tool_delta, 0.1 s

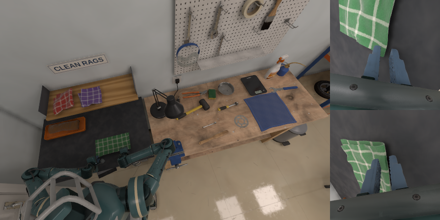R -343 1178 284, -16 83 54, 26 56 -79, 16. L -567 1185 229, -15 81 57, 20 59 -78, 16. Base. Camera 1218, -4 88 47, 100 4 0

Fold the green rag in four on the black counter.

R493489490491499489500 L495495491497500499500
